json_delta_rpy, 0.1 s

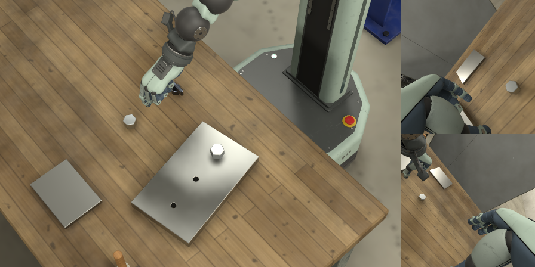R 455 -92 303, 0 0 -100, 100 0 0, 81, tips 13 -10 103, 18 89 104, 3 90 105, -11 90 102. L 618 109 140, 0 0 -100, -100 0 0, 28, tips 12 -11 104, 12 -68 105, 5 -37 62, -8 -34 56. Camera 1050 820 1353, -31 -41 -86, -76 65 -3

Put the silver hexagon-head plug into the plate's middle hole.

{"left": {"position": {"x": 11.3, "y": -15.0, "z": -11.0}, "grip": 0.36}}
